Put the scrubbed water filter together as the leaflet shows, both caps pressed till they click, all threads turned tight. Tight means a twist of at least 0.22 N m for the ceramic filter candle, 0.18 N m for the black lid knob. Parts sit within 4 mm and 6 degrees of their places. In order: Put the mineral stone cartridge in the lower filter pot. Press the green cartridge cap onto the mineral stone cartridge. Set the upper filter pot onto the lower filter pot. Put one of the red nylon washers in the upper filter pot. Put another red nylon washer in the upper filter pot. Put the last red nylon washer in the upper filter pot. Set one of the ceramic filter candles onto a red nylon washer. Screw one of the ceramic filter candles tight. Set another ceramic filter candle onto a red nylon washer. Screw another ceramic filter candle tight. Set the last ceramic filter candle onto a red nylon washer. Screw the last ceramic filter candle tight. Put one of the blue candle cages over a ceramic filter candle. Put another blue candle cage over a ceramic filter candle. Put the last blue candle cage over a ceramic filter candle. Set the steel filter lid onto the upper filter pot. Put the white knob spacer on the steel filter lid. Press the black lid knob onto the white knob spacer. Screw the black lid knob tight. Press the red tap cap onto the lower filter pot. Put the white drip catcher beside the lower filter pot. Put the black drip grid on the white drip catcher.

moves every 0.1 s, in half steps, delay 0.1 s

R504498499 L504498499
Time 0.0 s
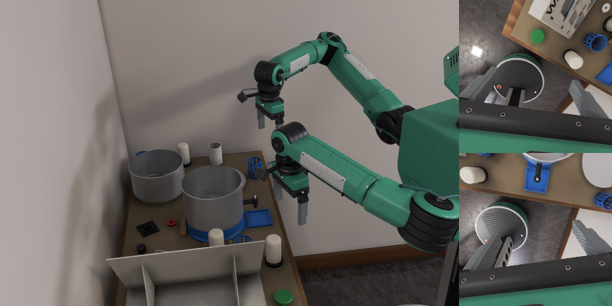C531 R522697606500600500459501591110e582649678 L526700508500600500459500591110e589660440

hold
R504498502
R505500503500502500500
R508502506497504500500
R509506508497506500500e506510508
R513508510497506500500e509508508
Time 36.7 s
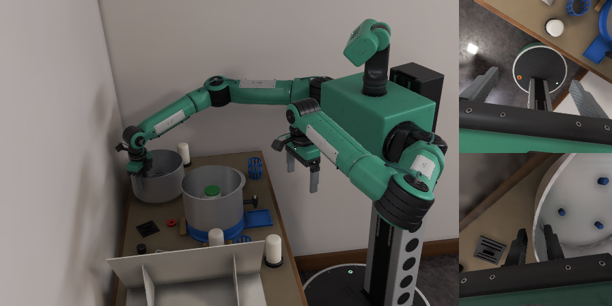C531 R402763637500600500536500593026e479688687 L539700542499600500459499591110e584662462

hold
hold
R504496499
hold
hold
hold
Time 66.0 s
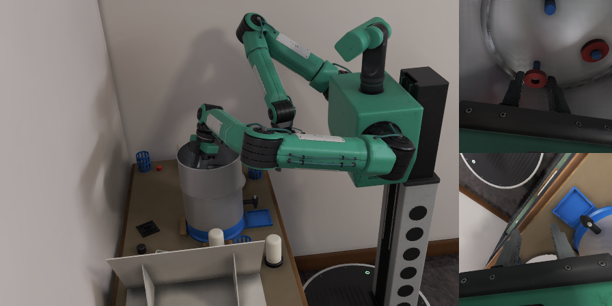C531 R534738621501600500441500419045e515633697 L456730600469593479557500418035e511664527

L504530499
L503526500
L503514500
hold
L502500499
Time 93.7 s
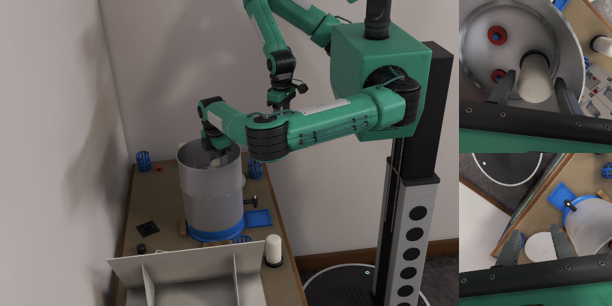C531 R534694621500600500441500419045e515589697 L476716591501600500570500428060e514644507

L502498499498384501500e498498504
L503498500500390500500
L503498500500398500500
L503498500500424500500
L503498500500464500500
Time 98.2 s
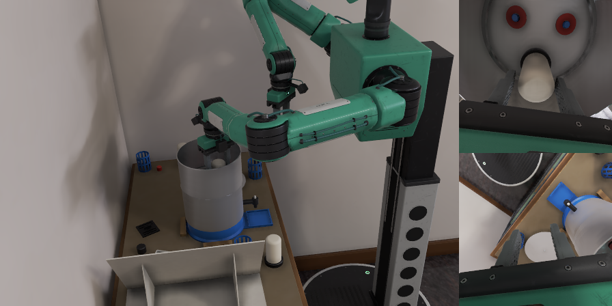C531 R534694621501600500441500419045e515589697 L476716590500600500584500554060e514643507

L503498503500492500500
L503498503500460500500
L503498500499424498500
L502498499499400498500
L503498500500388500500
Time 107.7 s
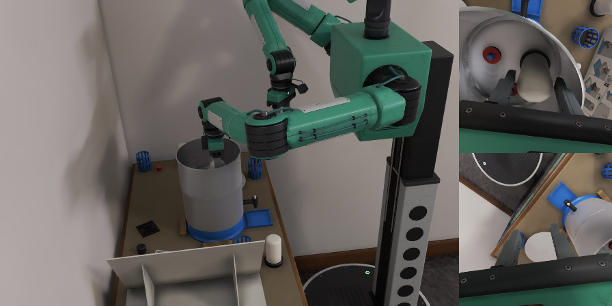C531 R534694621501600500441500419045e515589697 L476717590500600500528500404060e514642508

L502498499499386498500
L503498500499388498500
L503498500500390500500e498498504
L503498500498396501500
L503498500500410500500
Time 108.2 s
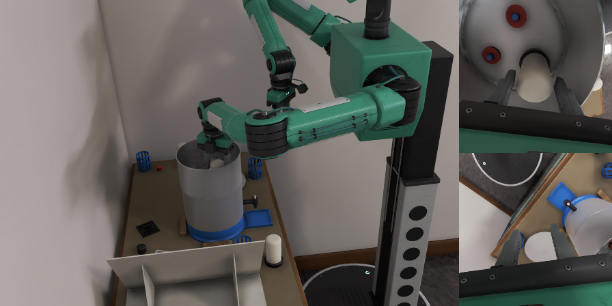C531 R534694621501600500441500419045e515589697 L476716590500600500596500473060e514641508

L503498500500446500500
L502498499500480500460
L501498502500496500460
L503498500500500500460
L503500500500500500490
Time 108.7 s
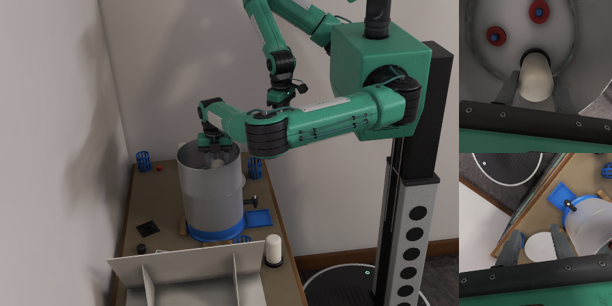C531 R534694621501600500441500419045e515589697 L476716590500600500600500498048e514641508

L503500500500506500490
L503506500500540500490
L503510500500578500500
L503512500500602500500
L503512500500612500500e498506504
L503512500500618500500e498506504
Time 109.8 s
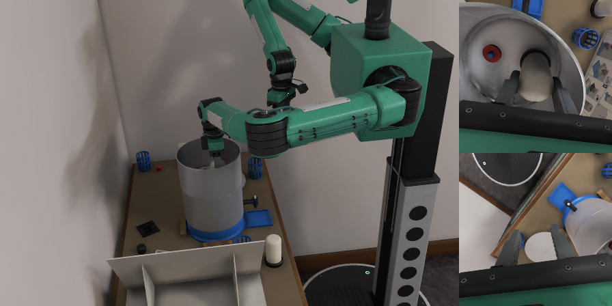C531 R534694621501600500441500419045e515589697 L475717590500600499488499401048e514642508

L504512499502618499500
L504512499502618499500
L504512499502620499500e500506500
L503512497502620499500e500504500
L503512497502618499500e500504500
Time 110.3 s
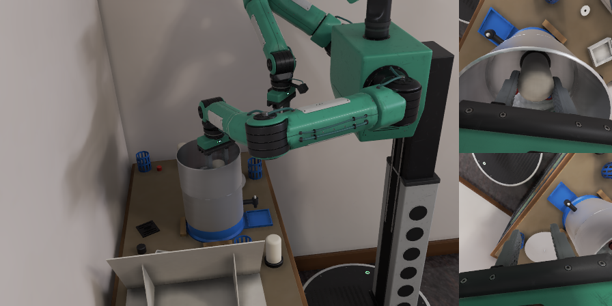C531 R534694621500600500441500419045e515589697 L476717591499600499407499464048e514642508

L503512497502618499500
L503512497502618499500
L503512497502618499500
L503512497502618499500
L502512499502618499500
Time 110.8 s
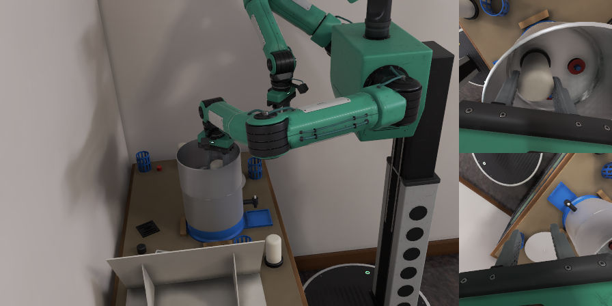C531 R534694621500600500441500419045e515589697 L476717591499600500418499557048e514642508

L502512499500614497500
L502512499500604497500
L502512499500584497500
L502512499500564497500e498504504
L502512499499552498500
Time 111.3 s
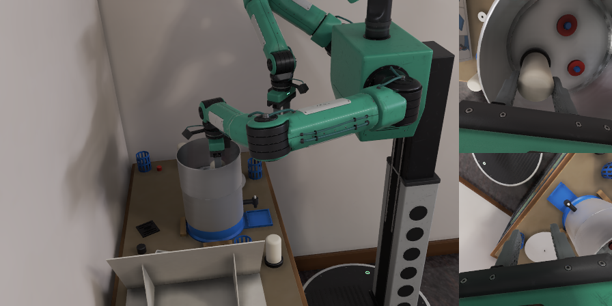C531 R534694621500600500441500419045e515589697 L476717590499600500504500600048e514643507

L502512499499544498500
L502512499499528498500
hold
L500512500500506500500
hold
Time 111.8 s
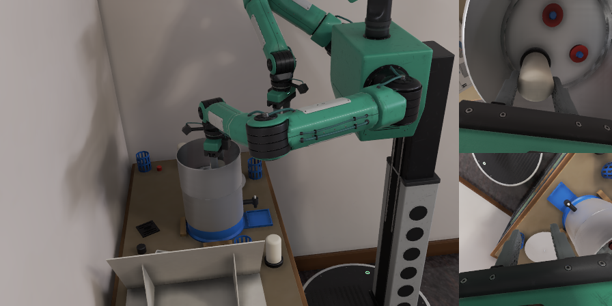C531 R534694621500600500441500419045e515589697 L476717590500600500528500596048e514643508

hold
L502512499500504500510
hold
hold
hold
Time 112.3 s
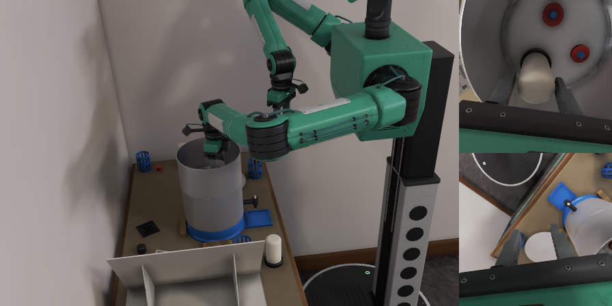C531 R534694621501600500441500419045e515589697 L476719590500600500529500596058e514644508

hold
hold
hold
hold
hold
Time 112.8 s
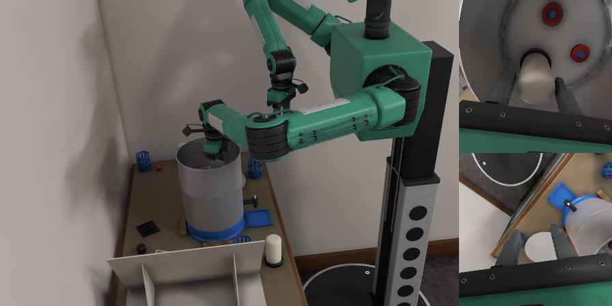C531 R534694621500600500441500419045e515589697 L476718590500600500530500595058e514643507

R482502510500494500500 L501476502
R458504522499486498523 L503450500
R428508539499478498500 L503426497
R403512552499468498500 L509418492
R387514558497462497500 L524424472
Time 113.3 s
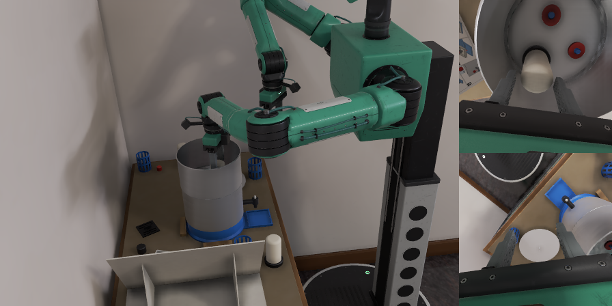C531 R522696626502600499451500413068e515596710 L476707589500600500530500595058e516637505

R382516559499458496500 L540444448
R384520555499454496500 L560474419e548484424
R386526550500452497500 L571500397e566496404
R387534549500450497500 L574528392500500500500e573512403
R386540550502448496500 L571544394
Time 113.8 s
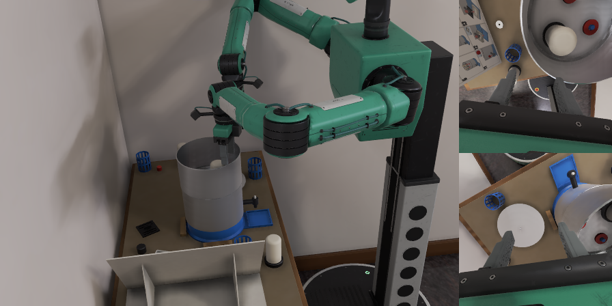C531 R494701640506600499486500401068e515609722 L487698574499600501530500595058e526633489

R388548556502446496500 L569554398
R396554563502446496500e477550488 L564554408
R405560571502448496500 L551542429
R412560578502448496500 L536528452
R421562589502446496500 L519514476
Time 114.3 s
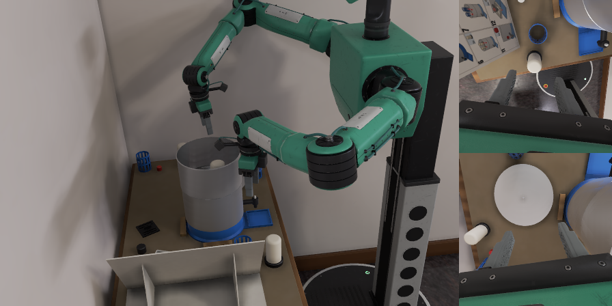C531 R463716657512599505538500408068e510626722 L504712548499600501530500595058e549640466

R427564594502446499500
R433566597503450497500
R437566599504452499500e488548489
R442566600504452499500 L503498500
R447566599504454499500 L504498499
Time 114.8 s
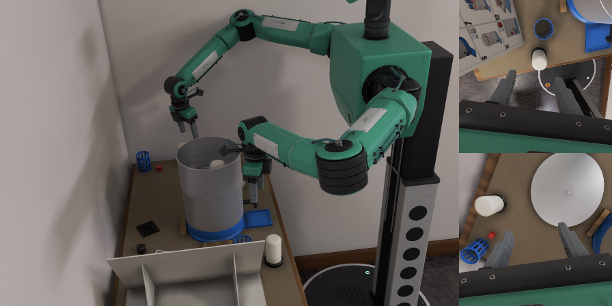C531 R445732680512599511573499432068e508636722 L505713546500600500530500595058e550641465

R453572596504458499500
R459574589503462500500
R473564564504470502500
R487548537504482502500
R495524512501490502500
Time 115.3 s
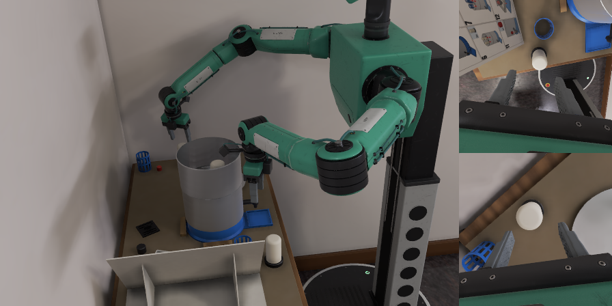C531 R433752705508598519593499463068e507653720 L506713546500600500530500595058e550641465

hold
hold
hold
R505522503
R506544508
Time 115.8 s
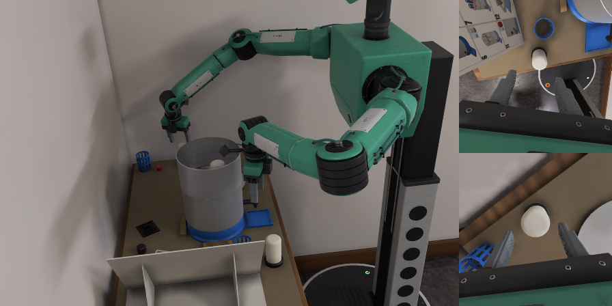C531 R432755706507598519594500466068e507655719 L506713546500600500530500595058e550641465

R508552509
R506544508
R507526505
hold
hold
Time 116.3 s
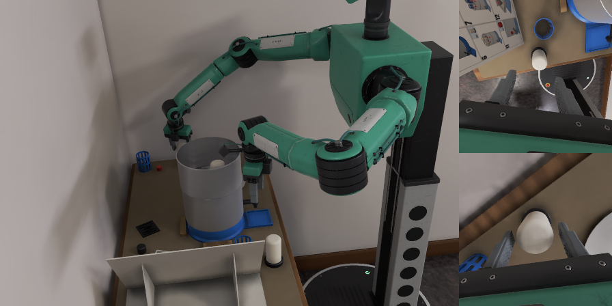C531 R434766708508598519594499466068e507661717 L506713546500600500530500595058e550641465

R503498500500498500460
R503498500500498500460
R503498500500500500460
R503498500500500500460
R503498500501500502490
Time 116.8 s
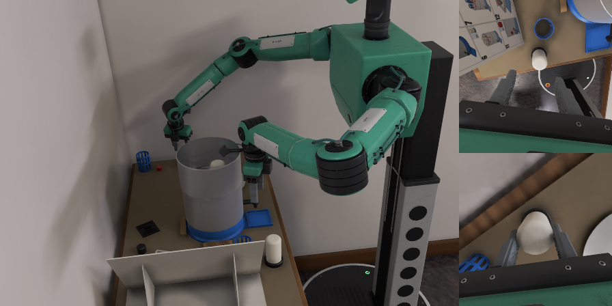C531 R434766708508598519594499466048e507661717 L506713546500600500530500595058e550641465

R503498500501500502490
R503498500500500500490
hold
hold
hold
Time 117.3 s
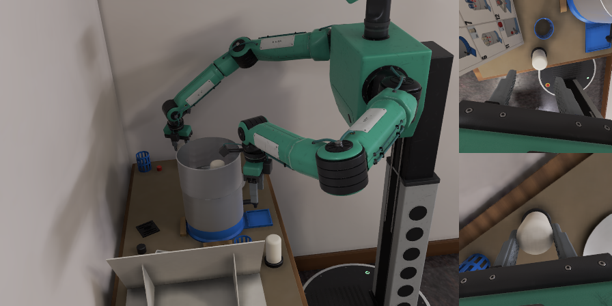C531 R434766708507598519594499466048e507661717 L506713546500600500530500595058e550641465

hold
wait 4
R503480495
R503458485500496500500
R498434460500482500500e493454498
R495420434500462500500e490442491
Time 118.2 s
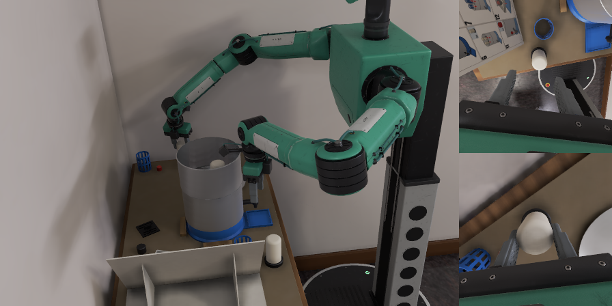C531 R433759704506598519596499472048e507655719 L506713546500600500530500595058e550641465

R494410414500446500500
R496406407500438500500
R497404406500432500500
R500402406500426500500
R504402408500422500500
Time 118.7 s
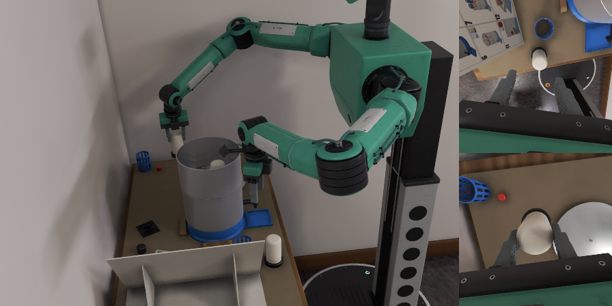C531 R432737683495598520597500523048e505642717 L506713546500600500530500595058e550640465

R510400409500420500500
R517398411499418498500
R524398413499418498500e506450495
R532398416500418500500e508446494
R542400419500416500500
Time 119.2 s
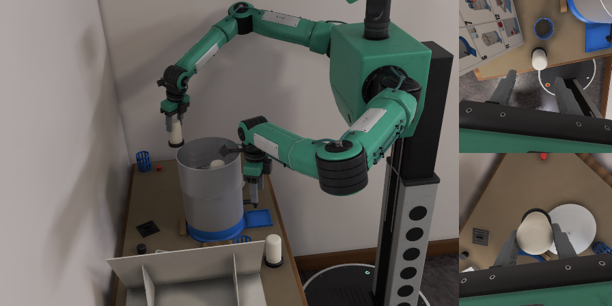C531 R436711659483598511555500584048e507627717 L506713546500600500530500595058e550640465

R551402421500416500500
R560406425499418498500
R570412424499420498500
R577422421500422500500e508468494
R588442414500426500500
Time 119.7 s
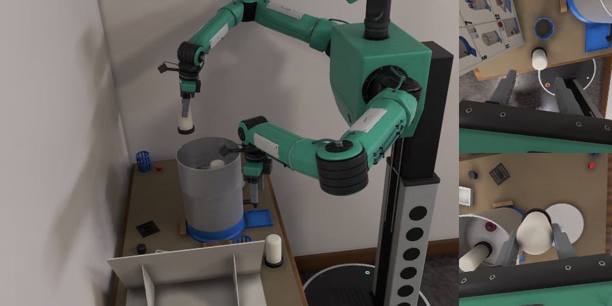C531 R453684635479598495474500597048e511614718 L506713546500600500530500595058e550641465

R592460408499428498500
R591486409499434498500
R583510415500444500500e480504460
R560528440500458500500
R533532468499472498500
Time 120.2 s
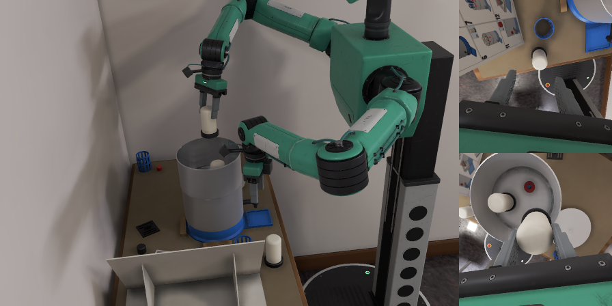C531 R473681615485598486429499571048e509612712 L506713546500600500530500595058e550641465

R515522490499488498500
hold
R503498503500500500500
hold
hold
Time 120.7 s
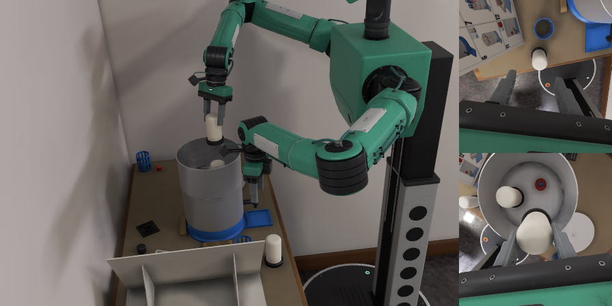C531 R476685612487598484423500564048e507614710 L506713546500600500530500595058e550640465

hold
hold
R503498503
R501498504
hold
hold
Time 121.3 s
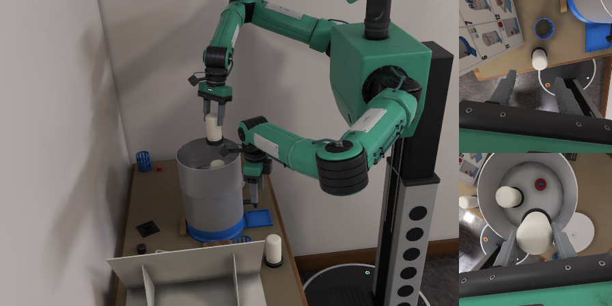C531 R476686612487598484423500564048e507615710 L506713546500600500530500595058e550640465

hold
R503518500
R501540502
R503566503
R501580502e485538489
R501590502e484542487
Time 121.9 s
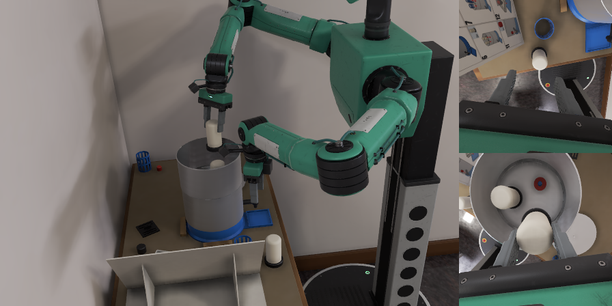C531 R476696612487598484423500564048e505621709 L506713546500600500530500595058e550641465

R501586502e485544489
R503568503e488538489
R503548503
R504532502
R504524502
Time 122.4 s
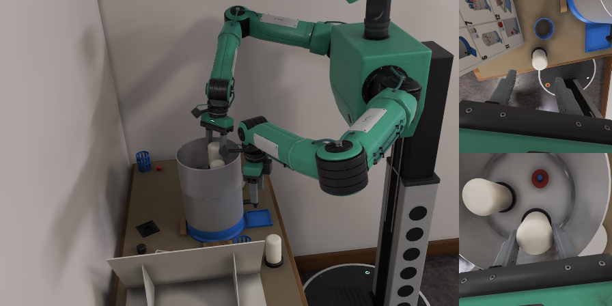C531 R475715612487598484423500564048e502629707 L506713546500600500530500595058e550640465

R503514503
hold
hold
hold
R501508502500536500500
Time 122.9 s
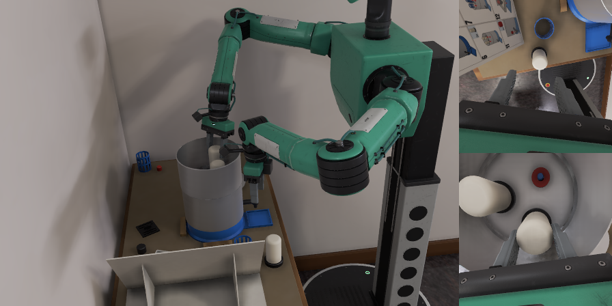C531 R476717612487598484423500564048e502630707 L506713546500600500530500595058e550640466

R501508502500574500500
R501508502500598500500
R501508502500606500500e488496458
R501508502500610500500e489494455
R501506502500612500500
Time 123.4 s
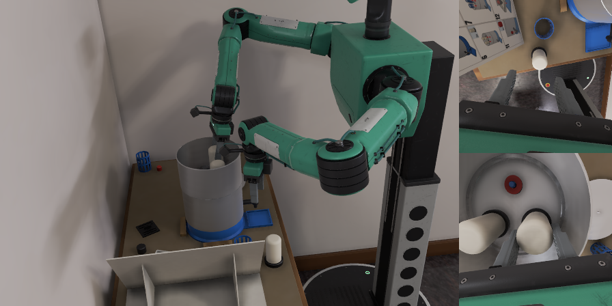C531 R476717612480598499497500600048e500628698 L506713546500600500530500595058e550641466

R504506502501612502500
R504506502501610502500
R504506502501610502500
R504506502501610502500e492514465
R504502502501602502500
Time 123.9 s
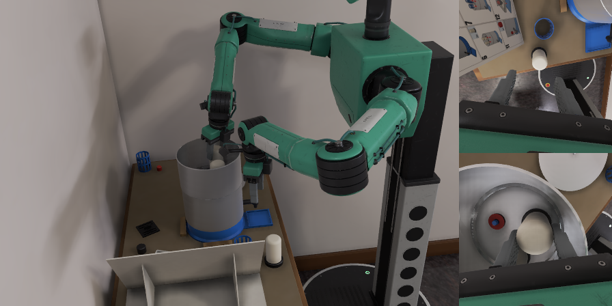C531 R475717612487598516578500563048e498629690 L506713546500600500530500595058e550641466

R503498500501588502500
R503498500501554502500
R503498500501520502500
hold
hold
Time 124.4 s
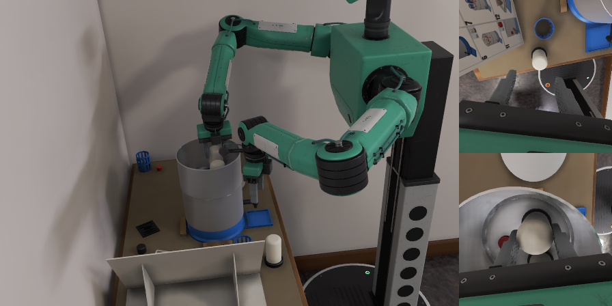C531 R475717612497598520599500516048e497631687 L506713546500600500530500595058e550640465

R504498502501500502512
hold
hold
hold
R500498503497482500500
R500500503492448496500e503498516
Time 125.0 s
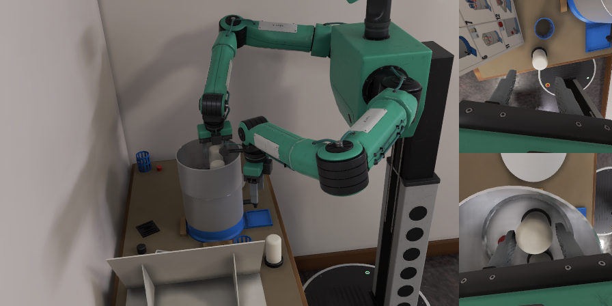C531 R476717612497598521599500516060e497631686 L506713545500600500530500595058e550640465

R500500503488420495500
R500498503486404493500
R501498502487398487500
R503498503490396485500
R503498503493396485500
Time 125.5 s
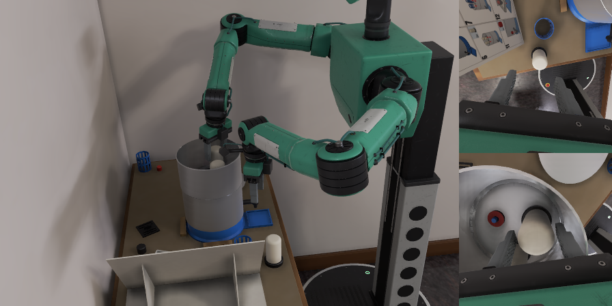C531 R475717612493600507564499577060e498632695 L506713546500600500530500595058e550641465

R504498502495394488500e502516514
R504500502498394491500
R504498502501394494500
R503498503502394499500e500504500
R503498503500394500500
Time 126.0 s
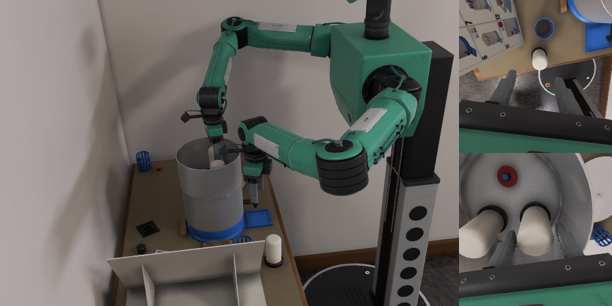C531 R476717612500600500472500596060e499636699 L506713545500600500530500595058e550640465

R503498503500398500500
R501498502500406500500
R503498500500432500500
R504500502500468500500
R503500503500492500460
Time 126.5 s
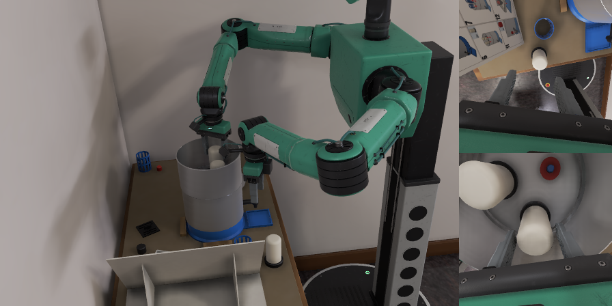C531 R476717612500600500409500542060e499637699 L506713546500600500530500595058e550641465

R501498502500500500460
R501498502500500500460
R501498502500500500490
R501500502500522500490e499496496
R501504502500558500490
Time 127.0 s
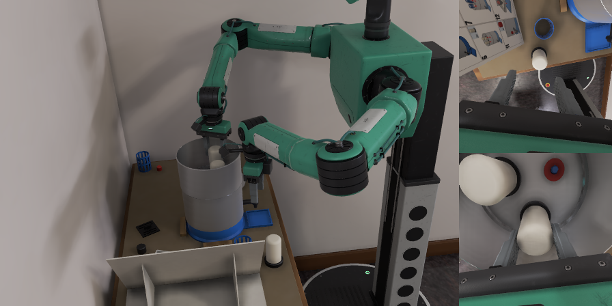C531 R476717612500600500408500540048e499637699 L506713546500600500530500595058e550641465

R501506502500590500500
R501508502500608500500
R501508502501616502500e499500496
R501508502501618502500e498498491
R501508502501618502500e499498496
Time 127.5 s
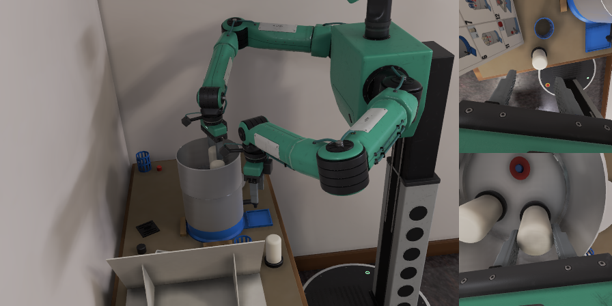C531 R476717612500600500463500593048e499636699 L506713546500600500530500595058e550641465

R503506503501618502500e499498496
R503506503501618502500
R503506503501618502500
R501506504501618502500e498498491
R501506504501618502500
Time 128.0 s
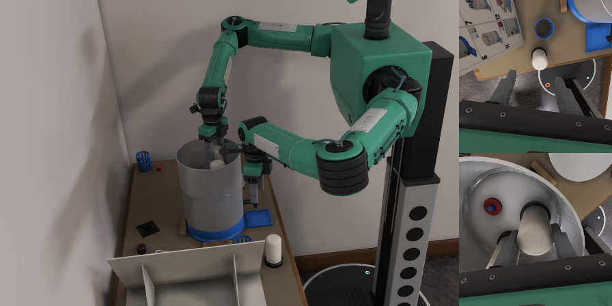C531 R476717612501600499565500576048e499635699 L506713545500600500530500595058e550640466

R503506503501618502500e499492493
R503506503501618502500
R503506503501618502500
R503506503501618502500
R503506503501618502500e499492493
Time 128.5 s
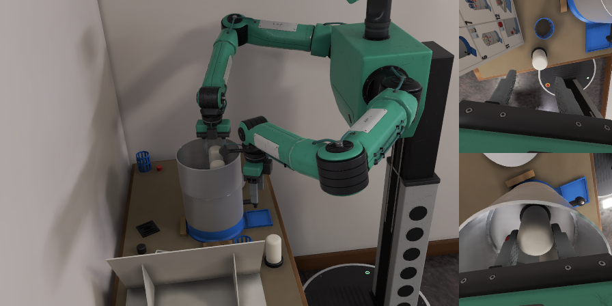C531 R475717612500600499595499468048e499632698 L506713545500600500530500595058e550641465

R504506505503618500500
R504506505503618500500
R504506505500618500500e498492488
R503506503500618500500
R504506502500616500500
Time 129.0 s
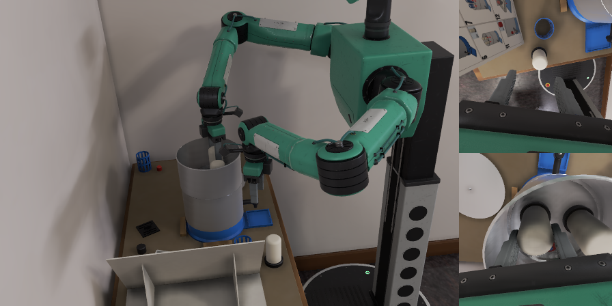C531 R475717612500600499516499401048e499629697 L506713545500600500530500595058e550640465

R504506502500618500500
R504506502500618500500
R504506502500618500500e500490490
R504506502500618500500
R504504502500614500500
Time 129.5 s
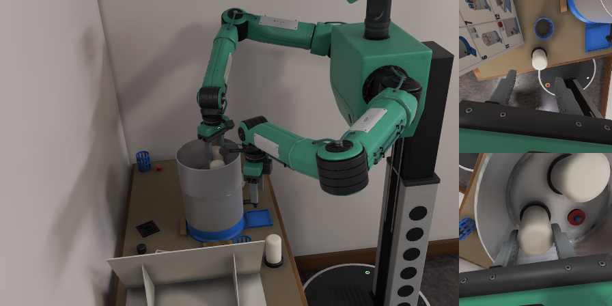C531 R475717612500600500421500439048e499626695 L506713546500600500530500595058e550640465

R503500500500604500500
R503498500500576500500
R503496500500538500500
R503496500500512500500
hold
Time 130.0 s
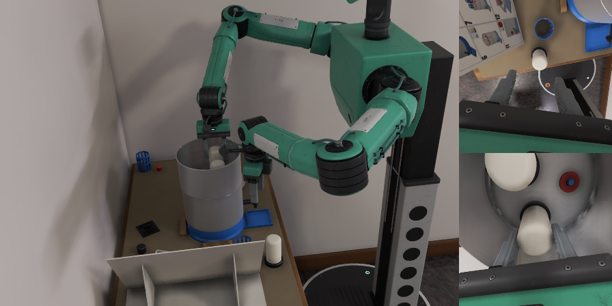C531 R476717612500600500400500501048e500624694 L506713546500600500530500595058e550640465

hold
R503496500500500500512
hold
hold
hold
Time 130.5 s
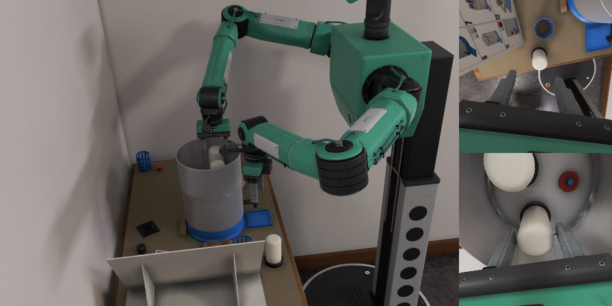C531 R476717612500600500400500502060e500624694 L506713546500600500530500595058e550640465

R503500503500478500500
R503500503500440500500e500504503
R503500503500410500500
R503498503500392500500
R503498503500386500500
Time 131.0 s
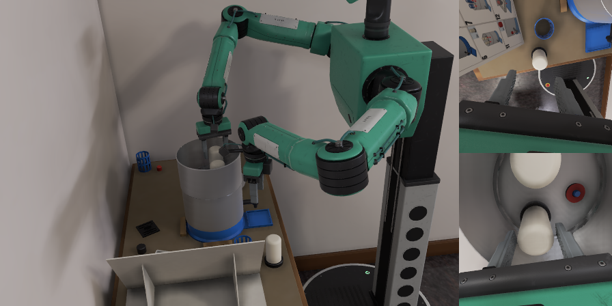C531 R476717612500600500411500455060e499626695 L506713545500600500530500595058e550640465

R503500503500384500500
R501500502500382500500
R501498502500382500500e498512501
R501498502500384500500
R503498503500384500500
